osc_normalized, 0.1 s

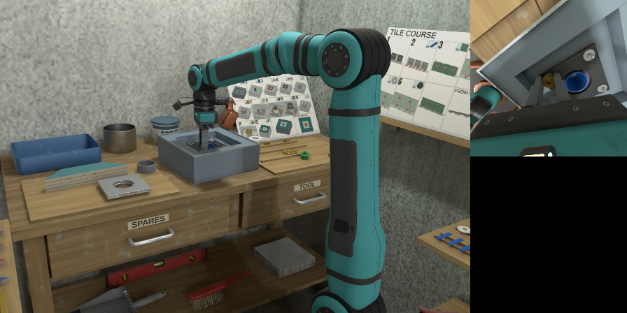R 674 71 90, 0 0 -100, 96 -29 0, 22. Camera -466 682 517, 79 -51 -34, -53 -85 3

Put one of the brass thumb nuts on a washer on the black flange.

[0.000, 0.000, 0.000, 0.000, 0.000, -0.321, 0.76]
